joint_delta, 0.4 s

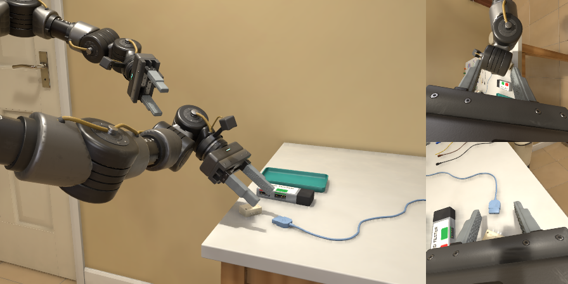R joints 65 -3 -74 45 28 -102 -105, 741 -180 60, 40 -74 -54, -87 -48 1, 60. L joints 105 33 -122 87 2 36 4, 627 61 220, 6 -91 -41, -10 41 -91, 52. Torso joints 653. Camera 283 -799 377, 47 84 -27, 87 -49 1

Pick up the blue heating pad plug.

R494498505481496524506497 L499500501499501500501500
